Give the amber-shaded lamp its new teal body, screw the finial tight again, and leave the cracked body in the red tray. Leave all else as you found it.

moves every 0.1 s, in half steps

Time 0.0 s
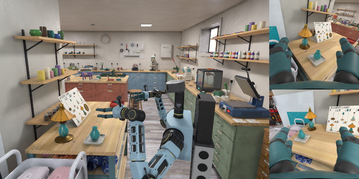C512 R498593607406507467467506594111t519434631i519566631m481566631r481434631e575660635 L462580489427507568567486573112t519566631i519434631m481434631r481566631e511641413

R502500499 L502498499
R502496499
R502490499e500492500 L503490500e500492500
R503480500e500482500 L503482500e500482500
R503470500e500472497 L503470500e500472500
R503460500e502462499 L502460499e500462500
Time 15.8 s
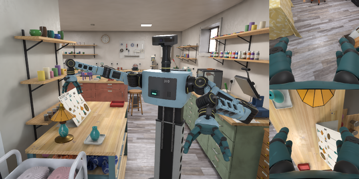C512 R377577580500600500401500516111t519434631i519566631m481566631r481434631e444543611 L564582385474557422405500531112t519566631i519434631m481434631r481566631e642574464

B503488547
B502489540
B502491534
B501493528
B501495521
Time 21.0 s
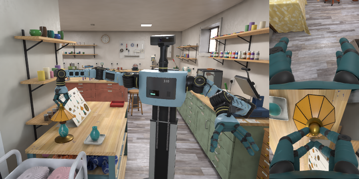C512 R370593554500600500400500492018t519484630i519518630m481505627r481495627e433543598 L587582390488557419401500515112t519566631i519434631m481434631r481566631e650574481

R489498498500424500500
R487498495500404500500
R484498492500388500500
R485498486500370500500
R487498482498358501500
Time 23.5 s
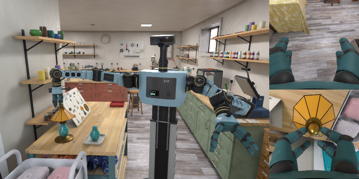C512 R366593549501600500513500401028t519478631i519522631m481517629r481482629e429545591 L587582390488557419401500515112t519566631i519434631m481434631r481566631e650574481

R506498525501654502500m500505502r500495502
R513498525500654500500i500501500
R518498522500654500500m500502501
R523498518500654500500e516498526
R525498512500654500500r500499500
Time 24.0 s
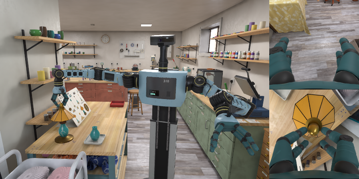C512 R367593553500600500423500436029t519478631i519523631m481522631r481478631e431544595 L587582390488557419401500515112t519566631i519434631m481434631r481566631e650574481

R526498509500654500500
R526498502500654500500
R525498497500654500500
R523498491498652501500
R522498487498652501500
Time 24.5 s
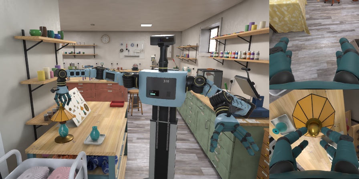C512 R372593553500600500414500550029t519478631i519523631m481522631r481477631e434542599 L587582390488557419401500515112t519566631i519434631m481434631r481566631e650574481

R520498483500654500500e501502502
R515498480499654498500t500504500i500496500m500495500r500505500
R509498479499654498500
R504498478500646500500t500504500i500496500r500505500
R501498484500604500500t500501500i500500501m500499500r500501500
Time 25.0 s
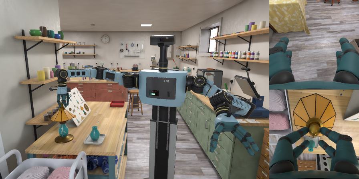C512 R375593549500600500506500600024t519481631i519521631m481518631r481481631e433542598 L587582390488557419401500515112t519566631i519434631m481434631r481566631e650574481

R501498492500558500500t500505498i500490497m500491497r500509497
R502498499t500514494i500477490m500479490r500521490
Rt499521490i500466482m500469482r500532482
Rm500475485r500525485
Rt500521491i500467483m500481489r500519489
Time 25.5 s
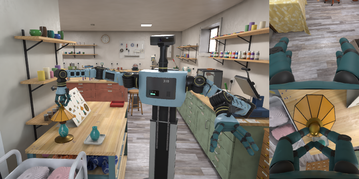C512 R374593548500600500531500595019t518483629i519519630m481505625r481495626e433542597 L587582390488557419401500515112t519566631i519434631m481434631r481566631e650574481

R503498505500472500500
R505498514500426500500i500467482
R502498520500382500500m500481489r500519489
R500498524498358501500e505506511
R493498525498348501500
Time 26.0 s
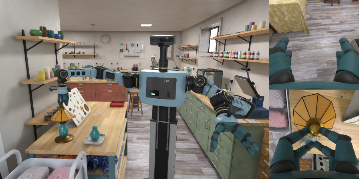C512 R375593550501600500477500597018t519484630i519519630m481505626r481495626e433542599 L587582390488557419401500515112t519566631i519434631m481434631r481566631e650574481

R489498522498346501500t500520491i500468483m500482489r500518489
R484498519500346500500t500519492i500469484m500483490r500517490
R479498515501346502500
R478498511501346502500t500518493i500470486m500484491r500516491
R476498504498346501500i500471486
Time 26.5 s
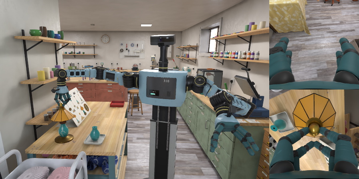C512 R372593554500600500406500533019t519483630i519518630m481505626r481494626e433543598 L587582390488557419401500515112t519566631i519434631m481434631r481566631e650574481

R474498498498346501500i500472486m500485491r500515491
R475498493500346500500t499517493i500473487m500486492r500514492
R479498488500346500500i500474488m500487493r500513493
R481498484500348500500t499516494i500475489m500488494
R486498480498348501500t500516494i500476489r500512494e486512476
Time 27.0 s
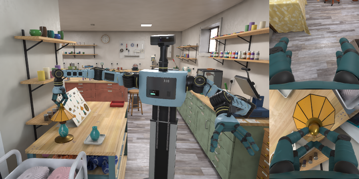C512 R367593552501600500437501423019t519483630i519518631m481505627r481494626e430544594 L587582390488557419401500515112t519566631i519434631m481434631r481566631e650574481

R491498477498346501500m500489494e492512481
R496498476498346501500t500515494i500477489r500511494e494510485
R503498476498346501500i500478491m500490495r500510495e494506487
R508498477498346501500t500514495i500479491m500491495
R512498479498346501500r500509496
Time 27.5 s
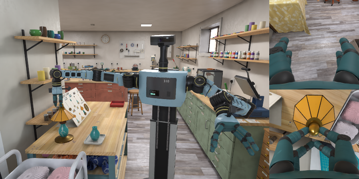C512 R366593548501600500541500409019t519483630i519518631m481505627r481494627e429545590 L587582390488557419401500515112t519566631i519434631m481434631r481566631e650574481

R516498481498346501500
R521498485500346500500t499513495i500479491m500492496
R525498490500346500500i500480491r500508496
R525498494500346500500t499512496i500480492m500493497
R518498497498400501500t500506498i500490496m500496498r500504498
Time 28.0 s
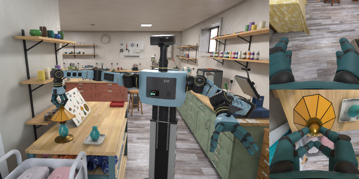C512 R370593545500600501600500496019t519483630i519519631m481505627r481494627e429545592 L587582390488557419401500515112t519566631i519434631m481434631r481566631e650574481

R502498499498494501500t501500500i500499500m500500499r500501500
R490498500500580500500t501498500i500502500m500502500r500498500
R482498503500630500500t500496500i500503500m500504500r500496500
R481500508500648500500t500496500i500503500r500496500e490510485
R482498515500654500500m500503500
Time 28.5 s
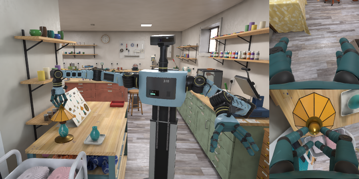C512 R368593545500600500590500457026t519479630i519522631m481509627r481491627e429545591 L587582390488557419401500515112t519566631i519434631m481434631r481566631e650574481

R485498520500654500500t500499500i500501500m500508502r500492502
R489498522500654500500m500510503r500490503
R493498525500654500500t499499501m500510503r500490503
R498498526500654500500m500508502r500493502
R506498525500654500500r500495502
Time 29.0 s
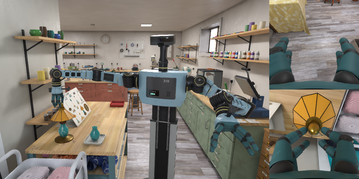C512 R365593549500600500501500400029t519477631i519523631m481520630r481480630e429545591 L587582390488557419401500515112t519566631i519434631m481434631r481566631e650574481

R510498525500652500500m500503501r500497501
R516498523500652500500
R521498519500654500500e511498522
R523498516500654500500
R525498512500654500500
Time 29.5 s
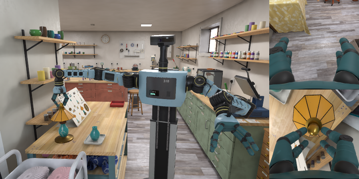C512 R368593553500600500411500455030t518477631i519523631m481523631r481477631e432544596 L587582390488557419401500515112t519566631i519434631m481434631r481566631e650574481

R526498506500654500500
R527498500500654500500
R525498494500654500500
R524498488499654498500
R520498483499654498500e501502502
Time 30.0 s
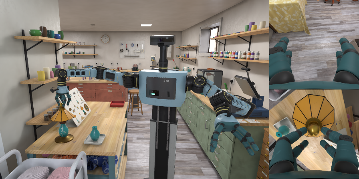C512 R373593553500600500420500560030t518477631i519523631m481523631r481477631e434542599 L587582390488557419401500515112t519566631i519434631m481434631r481566631e650574481

R516498481500654500500e499504498
R512498479500654500500t500506500i500495500m500495500r500505500e495504493
R507498478500654500500e492502489
R503498480500626500500i500495500r500505500
R501498487500580500500t500504498i500493498m500494498r500507498
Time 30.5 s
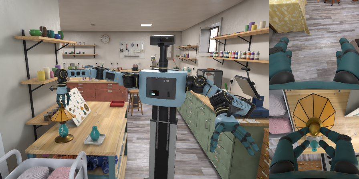C512 R375592549500600500515500599023t518481632i519520632m481519631r481481631e433543598 L587582390488557419401500515112t519566631i519434631m481434631r481566631e650574481

Rt500513495i500480492m500482493r500518492
Rt500520491i500469485m500472486r500528486
hold
Rm500485492r500515492
R504498502500492500500t501515495i500475490m500490496r500509496
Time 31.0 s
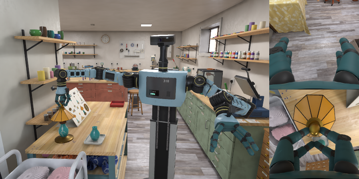C512 R374593548500600500531500595019t518484630i519519631m481506626r481495626e433543597 L587582390488557419401500515112t519566631i519434631m481434631r481566631e650574481

R504498509500450500500t501513495i500478491m500493497r500507497
R503498518498402501500t500512496i500479492m500494498r500506498
R502498523498368501500t500510497i500482494m500497499r500504499
R496498525498352501500t500508498i500484495m500499500r500502500
R490498524500348500500t500507498i500487496m500501500r500499500
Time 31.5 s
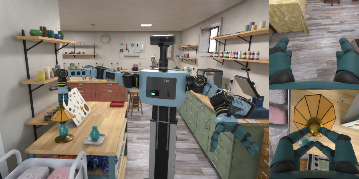C512 R375592551500600500467500594020t519483631i519519631m481507628r481494627e434542599 L587582390488557419401500515112t519566631i519434631m481434631r481566631e650574481

R486498522500346500500t500506498i500490497m500503501r500497501e500506500
R483498517500346500500t500505498i500492497m500504501r500495501e497510495
R479498512500346500500t500504499i500493498m500505502r500495502
R476500507498346501500i500494498
R477500502498346501500t500507498i500490497m500499500r500501500
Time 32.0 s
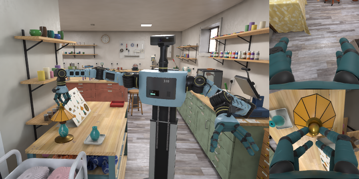C512 R371592554501600500401501512021t519481631i519519631m481512629r481489629e433543598 L587582390488557419401500515112t519566631i519434631m481434631r481566631e650574481

R478498496500346503500t500510496i500486495m500494497r500506497
R479498491501346502500
R481498487501346502500t500509497i500487495m500496498r500504498
R485498482500346500500t500510497
R489498478498346501500t500513496i501484494m500495498r500505498
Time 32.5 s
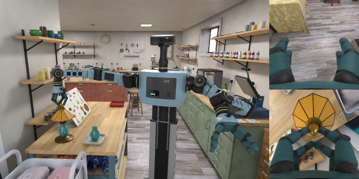C512 R366592552500600500445500416020t519482631i519518631m481507627r481493627e430544593 L587582390488557419401500515112t519566631i519434631m481434631r481566631e650574481

R494498477498346501500i501483493m500494497r500506497
R500498476498346501500i501483493m500494498r500506498
R506498477500346503500t499512496i501484494m500496499r500504499
R511498478501346502500t499510497i501486495m500498500r500502500e495508493
R515498480500346500500t499509497i501487496m500499500r500501500
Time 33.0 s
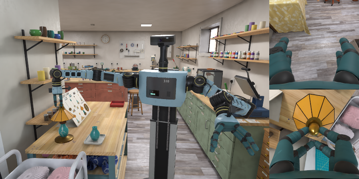C512 R366592547500600500551500414019t519482631i519518631m481507628r481494627e429545590 L587582390488557419401500515112t519566631i519434631m481434631r481566631e650574481

R520498483500346500500t500507498i501489496m500501500r500499500
R524500488500346500500t500506498i501491497m500503501r500497501
R524498493498346501500t500505499i501493498m500505502r500495502
R523498498500362500500t500503499i501495498m500503501r500497501
R512498499500444500500t500501500i500498500m500499500r500501500
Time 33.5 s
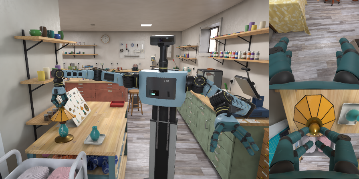C512 R370592545500600500600500506021t519482631i519520631m481511629r481490629e430545592 L587582390488557419401500515112t519566631i519434631m481434631r481566631e650574481

R496500501500540500500t500499500i500501500m500498499r500502499
R484500502499612498500t500497500i500503500m500501499r500499499
R480500507500642500500t500495500i500505500m500504500r500496500
R479498512500652500500t500494500m500510502r500490502
R483498517500654500500t500497500i500501500m500510502r500489502e494510492
